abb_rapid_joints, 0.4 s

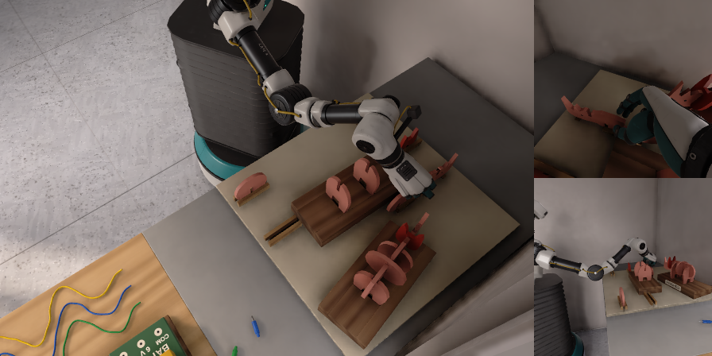R joints 70 29 67 30 -83 29, 716 -442 88, 22 40 -89, 86 -50 -1, 21, tips 15 28 124, 23 64 126, 7 65 125, -10 40 66, -21 39 59. Torso joints 166. Base. Camera 617 -1078 1008, -24 46 -85, 91 41 -3
MoveAbsJ [70.2,29.4,67.3,29.5,-82.7,28.6], vmax, fine, tool0;
g_MoveTo 21.3;
Set_thumb [15.5,28.2,124.4];
Set_index [23.3,64.3,125.7];
Set_middle [6.6,64.9,125.4];
Set_ring [-9.6,40.1,65.8];
Set_little [-21.1,38.9,59.5];
Set_torso [166.0];
Set_base [0.0,0.0,0.0];

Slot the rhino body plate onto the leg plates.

MoveAbsJ [68.3,29.0,68.2,29.1,-81.0,29.2], vmax, fine, tool0;
g_MoveTo 7.7;
Set_thumb [15.0,34.6,124.4];
Set_index [23.3,56.8,125.8];
Set_middle [6.6,57.0,125.5];
Set_ring [-9.6,40.2,66.0];
Set_little [-20.9,39.0,59.4];
